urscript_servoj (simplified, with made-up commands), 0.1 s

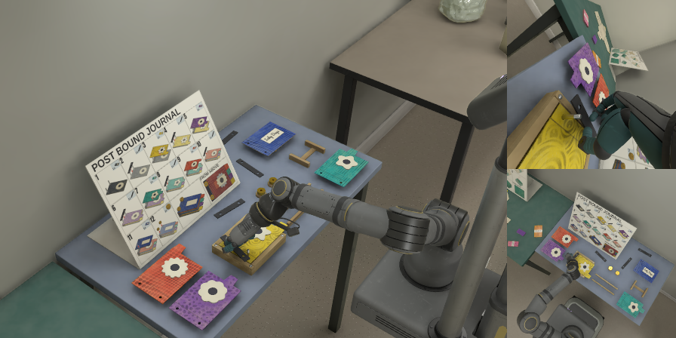R joints -94 55 -81 112 106 54 -116, 469 287 44, 40 -8 -91, 25 97 2, 7, tips 14 25 91, 15 51 92, 6 38 53. Torso joints 457. Base. Camera -220 1197 1264, 44 -63 -64, -80 -60 4
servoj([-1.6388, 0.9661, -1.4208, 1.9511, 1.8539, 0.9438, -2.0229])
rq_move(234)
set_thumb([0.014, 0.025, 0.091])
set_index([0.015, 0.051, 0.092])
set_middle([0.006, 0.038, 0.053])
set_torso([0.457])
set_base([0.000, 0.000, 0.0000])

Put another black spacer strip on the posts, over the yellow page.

servoj([-1.6299, 0.9621, -1.4204, 1.9407, 1.8378, 0.9564, -2.0097])
rq_move(255)
set_thumb([0.014, 0.031, 0.088])
set_index([0.016, 0.045, 0.089])
set_base([0.000, 0.000, 0.0001])
